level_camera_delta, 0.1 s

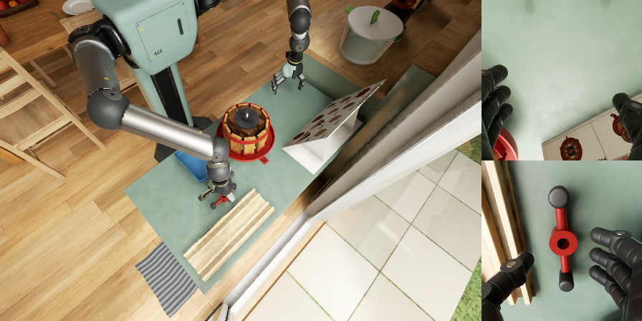R -55 853 282, 1 100 0, -71 1 71, 59, tips 0 -39 145, 23 37 146, 0 37 147, -23 37 146. L 236 779 787, 0 100 0, 100 0 7, 108, tips 0 64 145, 23 -62 146, 0 -62 147, -23 -62 147. Base. Camera 912, 2 89 45, 100 -2 0

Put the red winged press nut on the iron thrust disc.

R500499500500500500499t500500500i500500500m500500500r500500500 L500500500500500500499t500500500i500500500m500500500r500500500 B500500500
